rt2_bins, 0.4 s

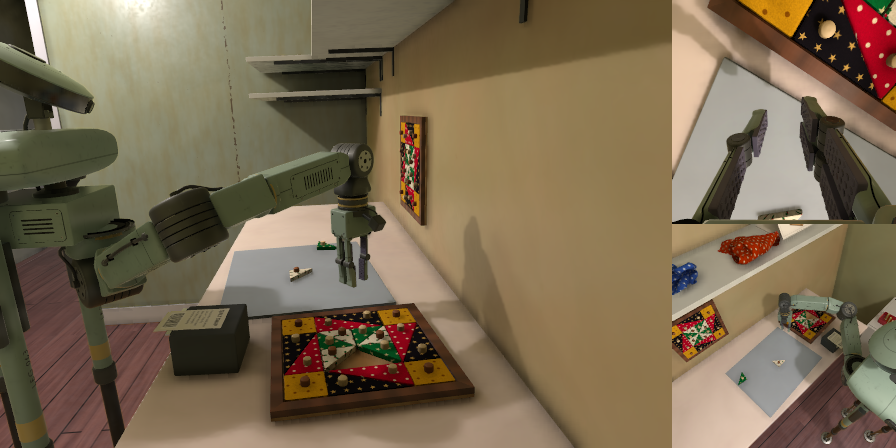R 741 13 78, 0 0 -100, -81 -59 0, 32. Base. Camera 668 -890 426, 4 97 -25, 100 -5 -4

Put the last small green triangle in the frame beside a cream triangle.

0 116 203 128 128 127 122 187 128 128 128
